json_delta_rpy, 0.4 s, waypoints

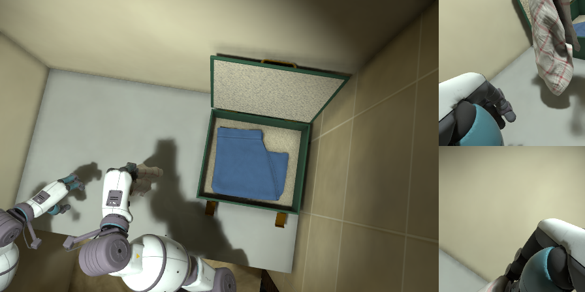R 666 -99 443, 31 -2 -95, 95 -10 31, 0, tips 21 47 155, 30 65 155, 5 61 155. L 615 159 224, -4 -8 -100, -86 51 -1, 61, tips 22 -17 153, 30 -99 154, 6 -98 155. Base. Camera 612 -359 1330, 15 0 -99, -2 -100 0

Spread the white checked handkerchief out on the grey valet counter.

{"right": {"position": {"x": -0.6, "y": 0.0, "z": -0.7}, "rotation": {"roll": 0.0, "pitch": 0.2, "yaw": 0.0}, "thumb": {"thumb_x": 5.3, "thumb_y": 37.2, "thumb_z": -16.6}, "index": {"index_x": -1.3, "index_y": -24.0, "index_z": -10.7}, "middle": {"middle_x": 1.4, "middle_y": -11.7, "middle_z": -6.6}}, "left": {"position": {"x": -0.1, "y": 0.0, "z": -0.5}, "rotation": {"roll": 0.0, "pitch": 0.0, "yaw": 0.2}, "thumb": {"thumb_x": -0.7, "thumb_y": 0.0, "thumb_z": 0.0}, "index": {"index_x": 0.9, "index_y": 0.2, "index_z": 0.9}, "middle": {"middle_x": 0.1, "middle_y": 0.4, "middle_z": 0.1}}, "base": {"forward": -0.2, "left": 0.1, "turn_left": 0.0}}
